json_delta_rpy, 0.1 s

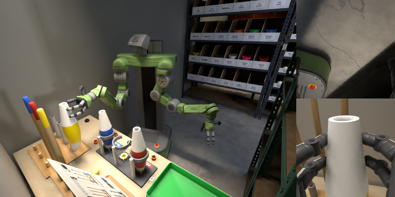R 726 -172 961, 99 -14 0, -14 -99 0, 37, tips 18 -27 145, 18 26 145, -18 32 146, -18 -33 146. L 187 561 513, 0 0 -100, 94 33 0, 126, tips 18 74 147, 18 -74 147, -18 -74 147, -18 74 147. Base. Camera 1194 445 1341, -84 -31 -45, -32 95 -5

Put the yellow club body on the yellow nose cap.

{"right": {"position": {"x": -5.7, "y": 22.1, "z": 4.8}, "rotation": {"roll": 0.0, "pitch": 0.0, "yaw": 0.7}, "grip": 0.18}, "left": {"position": {"x": 0.0, "y": 0.3, "z": -0.3}}}
